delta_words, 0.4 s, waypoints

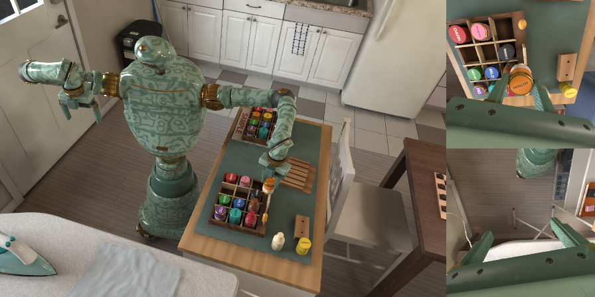R -497 812 956, 0 100 0, 99 0 -11, 110. L 246 947 781, 0 100 -2, 83 -1 -55, 44. Base. Camera 1149, 5 70 71, 100 -6 0

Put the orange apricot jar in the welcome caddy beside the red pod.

R away 1 L left 57 down 17 away 26 tipnear 1 cw 38 close 4 B500500500
